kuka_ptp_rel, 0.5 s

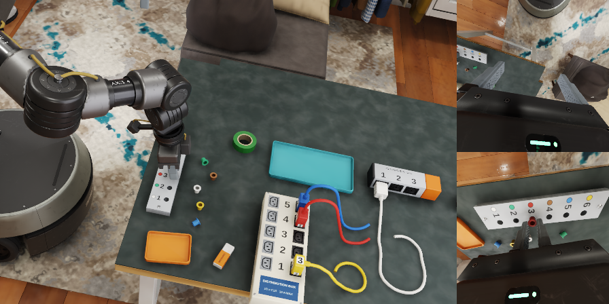R joints 87 46 -100 89 -71 -8 133, 576 -370 41, 15 0 -99, 0 100 0, 17. L joints 140 -5 -127 102 -39 41 -160, 457 -3 289, 0 0 -100, 0 100 0, 110. Torso joints 625. Camera 585 -1223 1113, 8 65 -75, 99 3 14

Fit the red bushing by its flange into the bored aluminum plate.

R: PTP_REL {A1 -0.39, A2 -0.12, A3 -0.03, A4 -0.30, A5 0.34, A6 -0.19, A7 -0.20}
R: GRIP(0.3)
